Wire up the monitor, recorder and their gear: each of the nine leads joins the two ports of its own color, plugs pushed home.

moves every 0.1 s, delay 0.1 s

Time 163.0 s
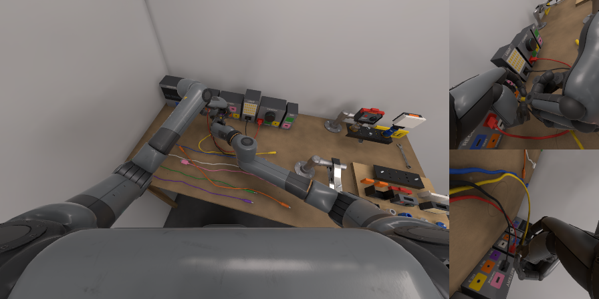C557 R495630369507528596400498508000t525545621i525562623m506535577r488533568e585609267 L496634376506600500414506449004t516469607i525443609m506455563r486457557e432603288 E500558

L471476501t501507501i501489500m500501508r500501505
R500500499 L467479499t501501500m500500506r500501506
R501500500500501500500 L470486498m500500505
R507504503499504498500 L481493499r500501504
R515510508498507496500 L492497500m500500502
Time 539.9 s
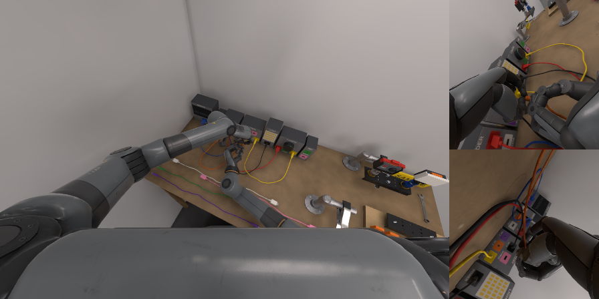C557 R520662353570506571428502570000t520539623i524555621m506548617r488533568e561622244 L525662360512598514401513493000t515457607i525444609m506456567r487459560e432595296 E500558

Rt500502501 Lt501495498
Rt500503502 Lt501498499i500502499
R500500500t501508500 L500498500t501500500i500500499
R500499500i499488493m500503502 Lt500501500i500499500
Rt501516495i499489494m500501501 L500498500t500502500i500498500
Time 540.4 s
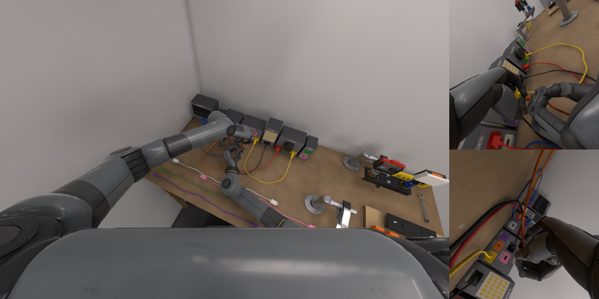C557 R520662353570506571428502570000t520535626i524552620m506548617r488533568e561622244 L525662360512598514401513493000t515458608i525444610m506456567r487459560e432595296 E500558

R500499500t501518493m500499500 L500498499t500503499i500497500
R500498500 Lt500505500i500496500m500500501r500500501
Rt500505497 L499494502t502511500i501492499m500500504r500501504
Rt500508496 L498484506t502515501i501488500m500500506r500501505
Rt500512494 L485475512t502514500i501489500m500500506r500501505
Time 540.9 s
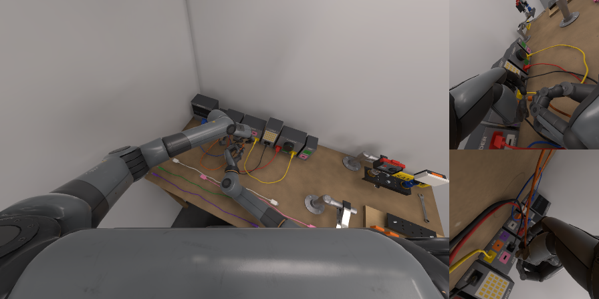C557 R520661353570507571428502570000t520535625i524552619m506547617r488533568e561622243 L525659360512598514401513493002t516466608i525437609m506456569r487459562e431594296 E500558

Rt500517492 L466470519i501495500
Rt500522491i499489494 L462467524m500500502r500500502
Rt501526491m500499500 L473466527500500499500t500502500
R502502503498499499500 L487473522m500500501
R506505507495497497500 L496486512
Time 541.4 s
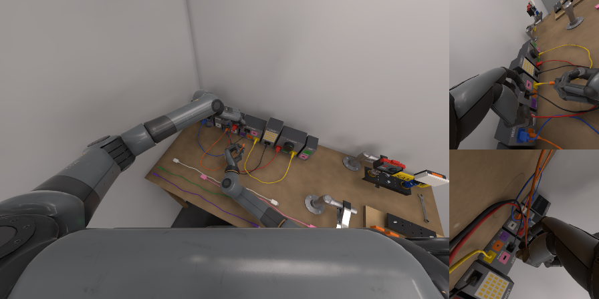C557 R520661353569507572428503569000t520536623i524552619m506547617r488533568e562622243 L511643373513598514401514493018t517477608i526430609m506456574r487460566e424587300 E500558

R512511516489495495500 L500496504
R518518525482493493500e509498512 L500500501
R519522529483492493500
R517521529488494495500
R512517521493497497500 L500502500
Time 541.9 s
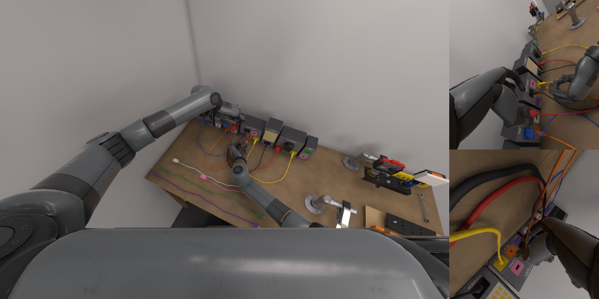C557 R528671365563517576423526558000t520537624i524553620m506548618r488533568e565621248 L511641375512598514401513492018t517478608i526430609m506456575r487460566e424585301 E500558

R506509511497499499500
R502504504
hold
L500500500
hold
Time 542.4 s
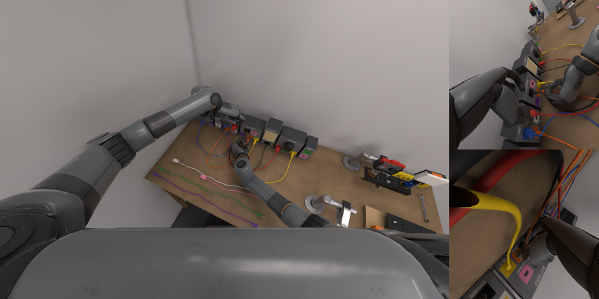C557 R530674369562520576422530555000t520537624i524553620m506548618r488533568e564620254 L510641375512598514401513492018t517478608i526430609m506456575r487460566e424585301 E500558

hold
hold
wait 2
R501499501
R501498503500499500500
R501497505
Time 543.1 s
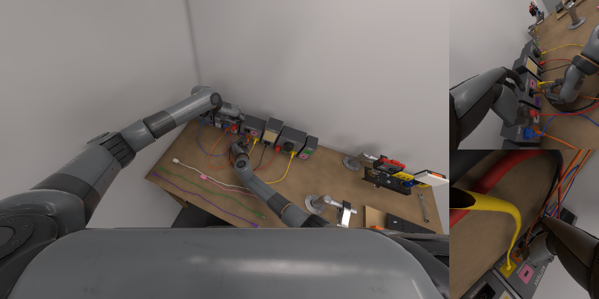C557 R530674369562520576422530555000t520537624i524553620m506548618r488533568e564620254 L511641375512598514401513492018t517478608i526430609m506456575r487460566e424585301 E500558

R502497505
R502498504
R501498504
R502499504501500500500
R502500503
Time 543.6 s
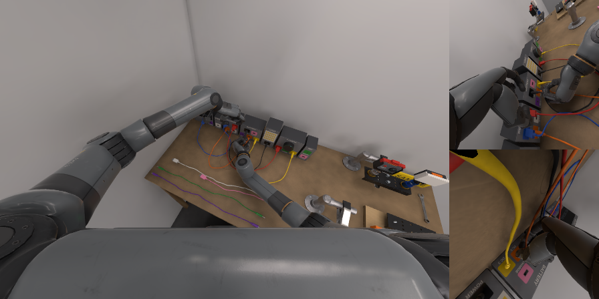C557 R531673372561520577422530554000t520537624i524553620m506548618r488533568e565620255 L511641375512598514401513492018t517478608i526430609m506456575r487460566e424585301 E500558

R502500503
R502500504
hold
R500500500
hold
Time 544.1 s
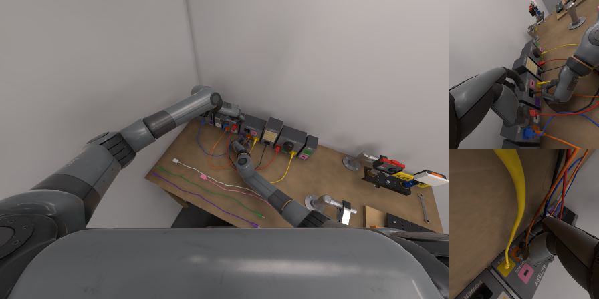C557 R531673373561519577422530555000t520537624i524553620m506547617r488533568e565620257 L511641375512598514401513492018t517478608i526430609m506456575r487460566e424585302 E500558

hold
hold
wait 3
R502500502
R502500503
R503501504
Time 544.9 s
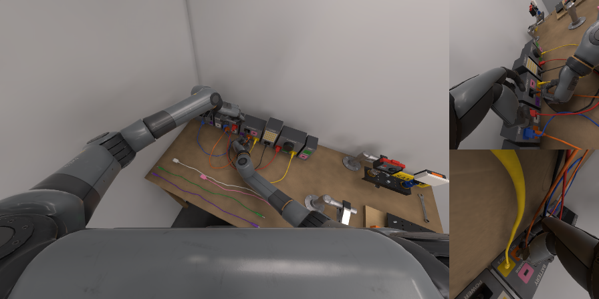C557 R531673373561519577422530555000t520537624i524553620m506547617r488533568e565620256 L511641375512598514401513492018t517478608i526430609m506456575r487460566e424585301 E500558

R503501505
R504502506
R505502508
R506501509
R507501510t503523491
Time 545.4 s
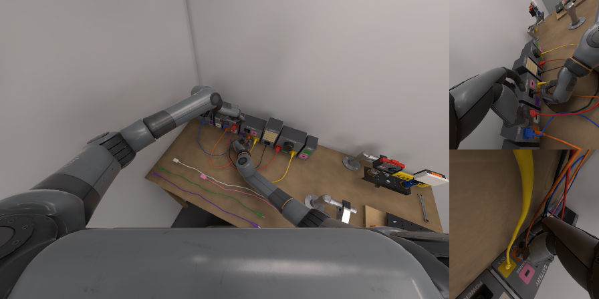C557 R532674374561519577422529555000t520537624i524553619m506546617r488533568e565619258 L511641375512598514401513493018t517478608i526430609m506456575r487460566e424585302 E500558

R508501511
R508500513t502523491
R509500514t500523491m500499500
R510500514t497523490
R511499514t494522490
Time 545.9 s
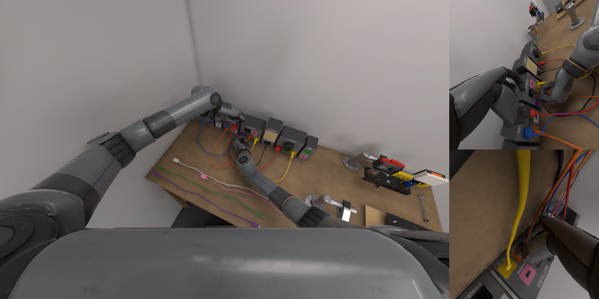C557 R533674376560519577421530554000t524539623i524551619m506543614r488533568e566619260 L511641375512598514401513493018t517478608i526430609m506456575r487460566e425585302 E500558

R511499515
R511499515
R510499514500501500500
hold
R509498513
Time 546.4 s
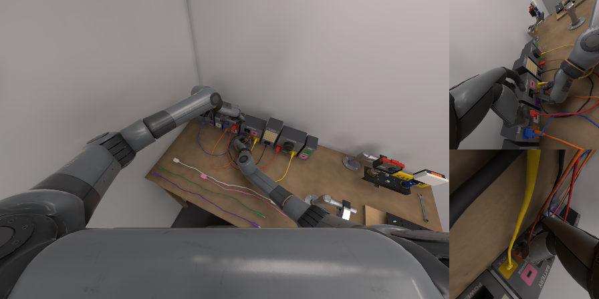C557 R533674377560519578421530554000t524541623i524551619m506542613r488533567e566619261 L511641375512598514401514493018t517478608i526430609m506456575r487460566e425585302 E500558

hold
R507498510
R505499506
R502499503
R500500500
R500500499
hold
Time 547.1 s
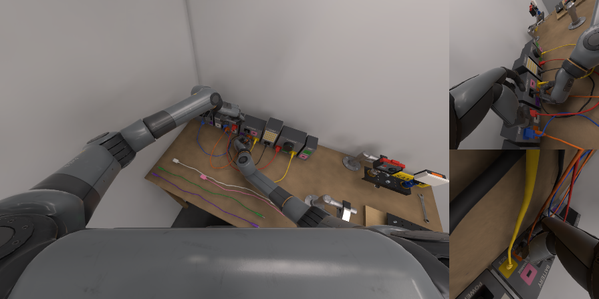C557 R532674375561518577422530555000t524541623i524552619m506543614r488533567e565619259 L510641375512598514401513492018t517478608i526430609m506456575r487460566e424585301 E500558

R500500500
R499500500
Rt498507497i500501501m500502502
Rt492491499i501508500m500504504
Rt489488498m500505505 L499500500
R500500500t486489497i501507499m500506506 L500500500
Rt490491497i501509500m500505504
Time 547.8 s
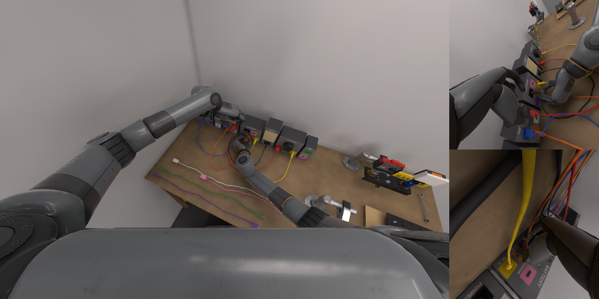C557 R532674375561519577422530555001t519534622i525558619m506545617r488533567e565619259 L510641375512598514401513493018t517478608i526430609m506456575r487460566e424585301 E500558

Rt502501501i501511502m500502501
Rt508506502i501508502m500498497
Rt509508502i500503501m500495494
Rm500493493
Rt503504500m500492493
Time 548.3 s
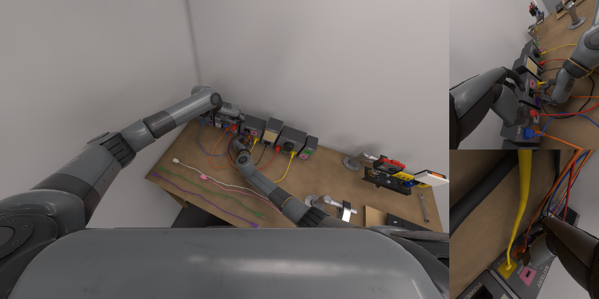C557 R532674375561519577422530554009t518533622i526570621m506546617r488533567e565619259 L511641375512598514401513492018t517478608i526430609m506456575r487460566e424585301 E500558

Rt504506500m500498500
Rt505508500m500502503
Rt504510500m500504504
Rt502510499
R498497496t499508497 L500499500t500499500i500501500
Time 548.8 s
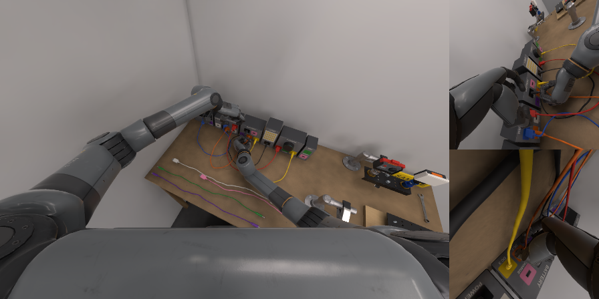C557 R532674375561519577422530555002t524537624i526569621m506543615r488533568e565619259 L511641375512598514401513493018t517478608i526430609m506456575r487460566e424585301 E500558

R494493489t495505496m500501501 L500497501
R488483479t492498496 L499493500
R483470470t490494496e502506467 L499488499
R485459464500498502500t495492499i500500501m500501500e507504461 L499483499
R489452464500496504500t501494503i500498502m500502501e510501459 L500479499
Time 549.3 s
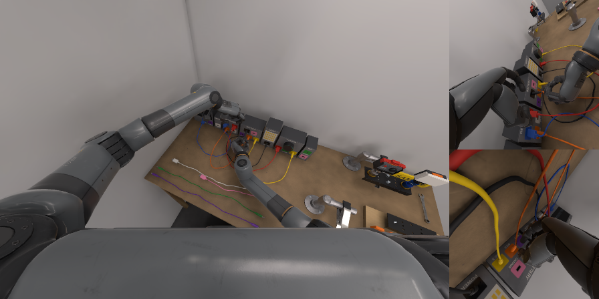C558 R528667366561519577421530554000t518540620i526569621m506544616r488533568e565621248 L510638374512598514401513492017t517477608i526430609m506456575r487460566e423584301 E500558

R495448465499493508500i500496502m500503502e519497460 L501477500
R500447466498489512500t502496504i500497502m500503502e532491465 L501477500
R503449464499486515500i500500502m500502501e544484469 L501478500
R503452461499486516500e549477472 L501481499
R503459462498487514500e544475476 L500486500
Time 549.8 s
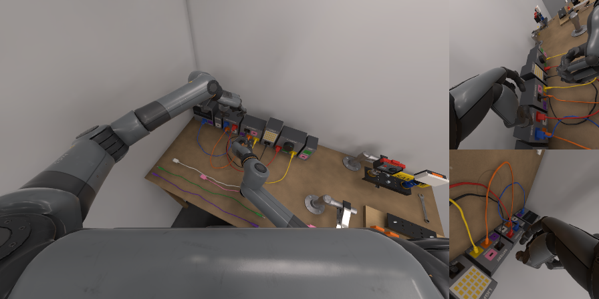C557 R525639347542531585409515539007t519533623i525567624m506546617r488533568e580617228 L511626375512598514401513493017t517477608i526430609m506456575r487460566e421580303 E500558

R502468467499489511500e535475479 L499490500
R501481479500493507500e521483486 L499494500
R500491491500497504500e509492493
R500497498e502497498 L500499501
Re500499499
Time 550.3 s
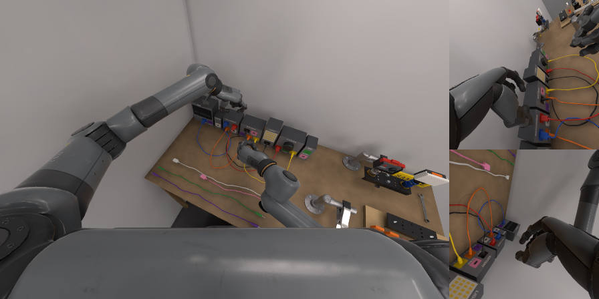C557 R524625333521538590403498523008t520533624i525568625m506547618r488533568e595607219 L510621375512598514401513493017t517477608i526430609m506456575r487460566e420578304 E500558

hold
hold
hold
R500503500 L500503499
R500509500e500509500 L500509500e500509500
R500516500e501518501 L500517500e500517500
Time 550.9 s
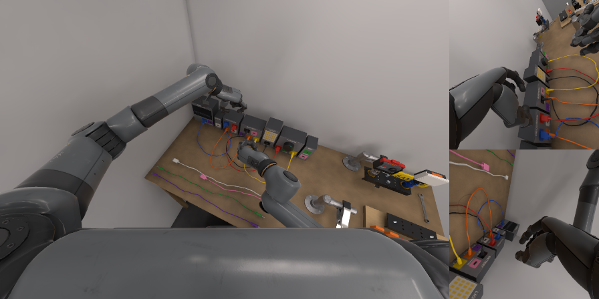C557 R525626333521538590403498523008t520533624i525568625m506547618r488533568e595607218 L510622375512598514401513493017t517477608i526430609m506456575r487460566e420579304 E500558

R500522500e500522500 L500522500e500522500
R500526500e497522498 L500525501e500523499
R500525500e498522498 L500525500e501522499
R500521500e500521500 L500522499e500521500
R500520500e500521500 L500520500e500521500
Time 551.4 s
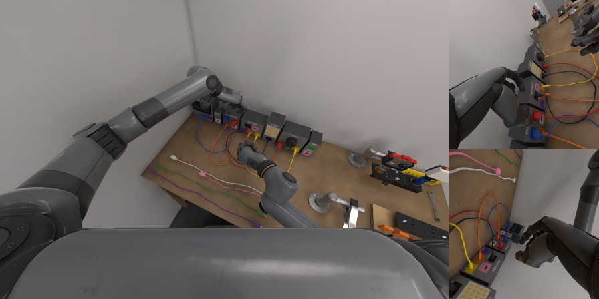C557 R525627333521538590403498523008t520533624i525568625m506547618r488533568e595607218 L511623375512598514401513493017t517477608i526430609m506456575r487460566e420579303 E500558

R500520500e500521501 L500520500e500521500
R500520500e501520501 L500520500e500520500
R500519500e501520501 L499519500e499520500
R500520499e500521500 L499519500e500520500
R500519499e501521501 L500519500e500520500
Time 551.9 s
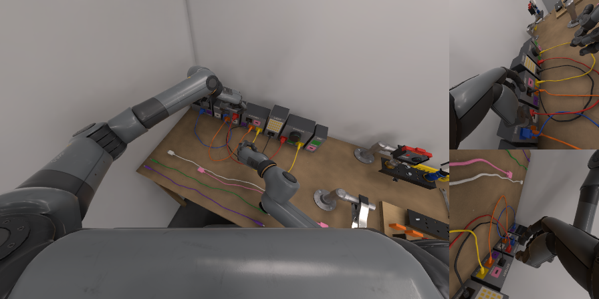C557 R525627333521538590403498523008t520533624i525568625m506547618r488533568e595607218 L510623375512598514401513493017t517477608i526430609m506456575r487460566e420579303 E500558

R500515500e503520503 L500515500e499519501
R500507500e503512503 L500508500
Re501503502
hold
L500500499
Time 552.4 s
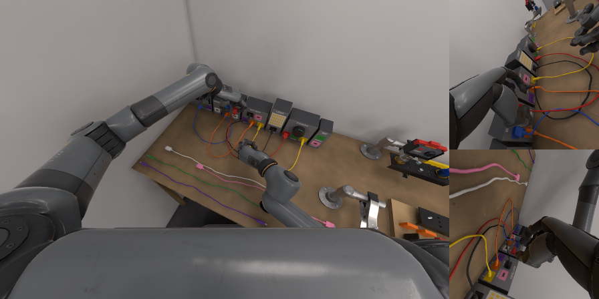C558 R525624333521538590403498523008t520533624i525568625m506547618r488533568e596607218 L510621375512598514401513493017t517477608i526430609m506456575r487460566e420578303 E500558

R500501500
hold
Le504508497
Le510518494
Le515524491
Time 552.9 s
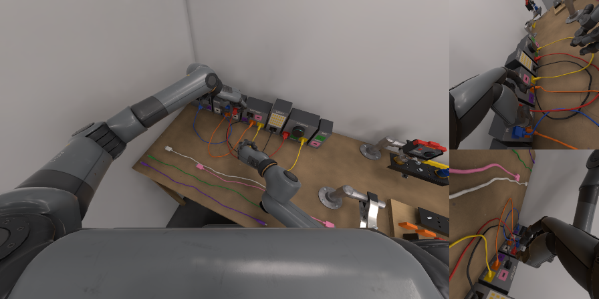C557 R525625333521538590403498523008t520533624i525568625m506547618r488533568e596607218 L510621375512598514401514493017t517477608i526430609m506456575r487460566e421580303 E500558

Le518525490
Le520523490
Le517517492
hold
hold
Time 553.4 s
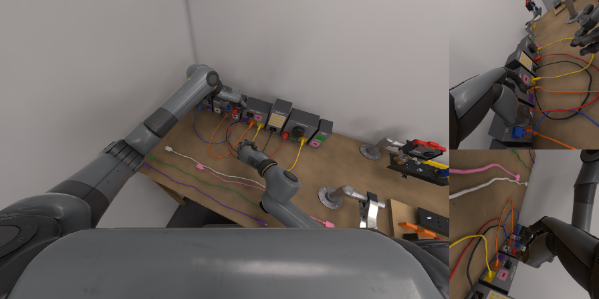C557 R525625333521538590403498523008t520533624i525568625m506547618r488533568e596607218 L510621375513598514401514492017t517477608i526430609m506456575r487460566e430592298 E500558

L494501497500497501500
L485502494500493500500
L471505489499487500500
L460507484498482500500
L452508482497478499500
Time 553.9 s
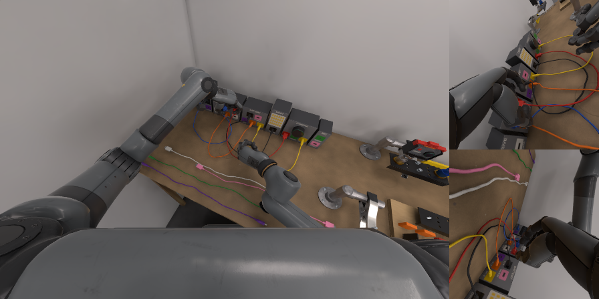C557 R525625333521538590403498523008t520533624i525568625m506547618r488533568e595607218 L503622372510598514403513481017t517477608i526430609m506456575r487460566e424596293 E500558

L449509481497476499500e471521458
L448509480497476499500e475518456
R500500500 L448509480496476500500e477514456
L447509481496475500500e480510457
L448509481497476500500e484508457
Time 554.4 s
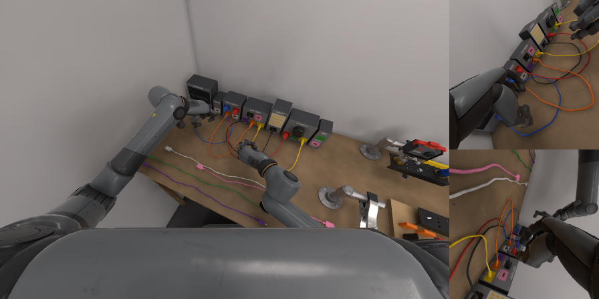C557 R525625333521538590403498523008t520533624i525568625m506547618r488533568e596607219 L475627362506599512421512441017t517477608i526430609m506456575r487460566e408606270 E500558

L447508481497476500500e488507457
L447509481496475499500
L449511482496476499500
L451514483497477500500
L460522486498481500500
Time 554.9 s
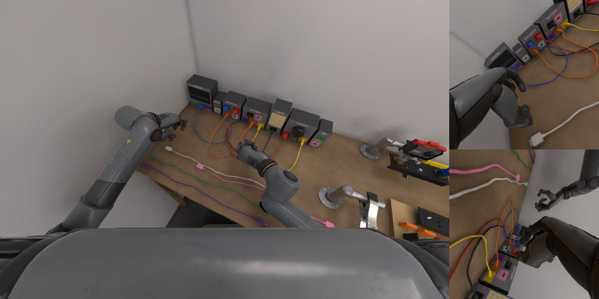C557 R525625333521538590403498523008t520533624i525568625m506547618r488533568e596607219 L446631351504600508456509411017t517477608i526430609m506456575r487460566e402609247 E500558

L472529491498487500500
L483532495498493501500
L493530499499497501500
L499521500500499500500
L500509500
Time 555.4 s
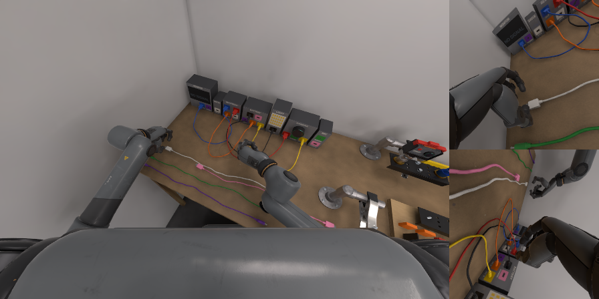C557 R525625333521538590403498523008t520533624i525568625m506547618r488533568e596607219 L432646346502600505477505403017t517477608i526430609m506456575r487460566e404611235 E500558

L500503500
hold
hold
hold
L500504499
L499509499
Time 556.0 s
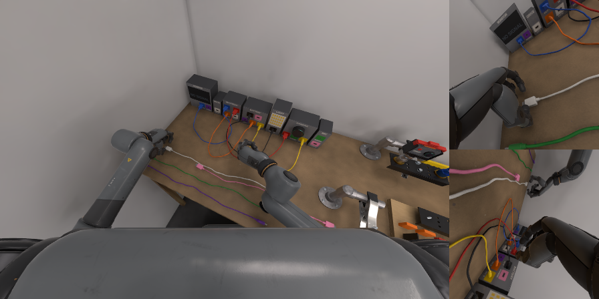C557 R525625333521538590403498523008t520533624i525568625m506547618r488533568e596607219 L432649346502600505477506403017t517477608i526430609m506456575r487460566e404611235 E500558

L499511499
L500510499499500500500
L500506500
L500502500
L500501500
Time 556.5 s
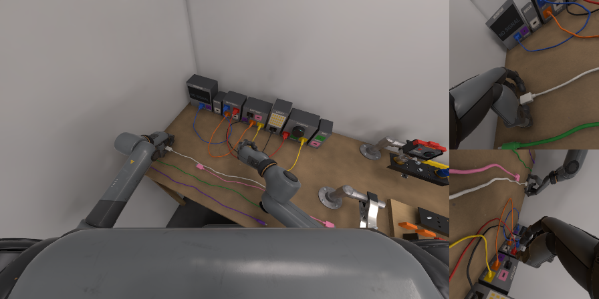C557 R525625333521538590403498523008t520533624i525568625m506547618r488533568e596607219 L432653346502600504477505403017t517477608i526430609m506456575r487460566e405612234 E500558

hold
Lt501498500i500503500
Lt500496500i499505500
hold
Lt500496500i499505500
Li499505500
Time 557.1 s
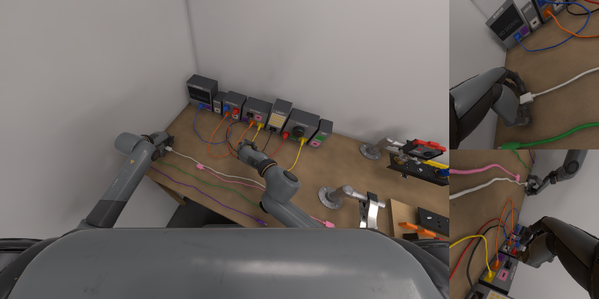C557 R525625333521538590403498523008t520533624i525568625m506547618r488533568e596607219 L432653346502600504477505403011t517474607i526435609m506456575r487460566e405612234 E500558

Li499505500
Lt500498500i499505500
Lt500501500i500501499
Lt500499499i500502498m500500499r500500499
L500501500t501498499i500503498m500500497r500500497
